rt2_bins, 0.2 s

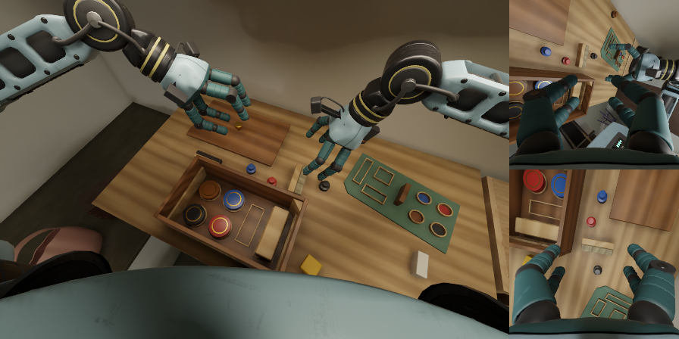R 394 -116 971, 0 34 -94, 99 -12 -4, 92, tips 19 -54 132, 19 54 131, -19 54 131, -19 -54 131. L 403 71 1066, 0 -71 -71, 0 -71 71, 45, tips 19 31 131, 19 -30 131, -19 -31 131, -19 31 131. Base. Camera 120 5 1352, 50 4 -87, 8 -100 0

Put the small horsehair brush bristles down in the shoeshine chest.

0 128 128 126 126 128 127 34 128 124 128 128 132 128 128 133 128 128 124 128 128 129 127 131 128 128 151 128 128 128 128 128 128 128 128 128 128 128 128 128 128 128
